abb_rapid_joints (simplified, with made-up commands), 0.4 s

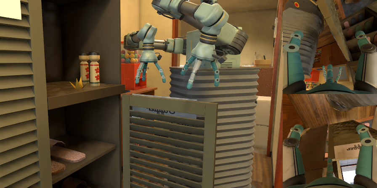R joints 93 13 -84 113 -124 117 151, 387 6 894, 0 0 -100, 0 100 0, 142, tips 0 -82 147, 71 41 147, -71 41 147. L joints 119 -13 104 137 -78 -102 141, 295 330 917, 8 -32 -95, 72 67 -17, 142, tips 0 80 148, 71 -41 147, -71 -41 147. Torso joints 254. Camera 757 1133 993, -28 -95 -14, -96 28 0
T_ROB_R: MoveAbsJ [93.3,13.3,-83.7,112.9,-123.6,117.2,150.7], v10, fine, tool0;
T_ROB_R: g_MoveTo 142.1;
T_ROB_R: Set_thumb [0.0,-81.8,146.7];
T_ROB_R: Set_index [70.7,40.8,146.7];
T_ROB_R: Set_middle [-70.7,40.8,146.7];
T_ROB_L: MoveAbsJ [118.8,-13.3,103.6,136.5,-78.4,-102.0,140.8], v10, fine, tool0;
T_ROB_L: g_MoveTo 142.1;
T_ROB_L: Set_thumb [0.0,79.7,147.6];
T_ROB_L: Set_index [70.9,-41.1,146.7];
T_ROB_L: Set_middle [-71.1,-41.0,146.8];
Set_torso [253.9];

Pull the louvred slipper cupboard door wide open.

T_ROB_R: MoveAbsJ [93.3,13.3,-83.7,112.8,-123.6,117.2,150.7], v10, fine, tool0;
T_ROB_L: MoveAbsJ [121.0,-13.9,101.7,135.6,-81.2,-103.1,143.1], v50, fine, tool0;
T_ROB_L: Set_thumb [0.0,82.9,146.7];
T_ROB_L: Set_index [71.0,-41.3,146.8];
T_ROB_L: Set_middle [-71.0,-41.0,147.0];
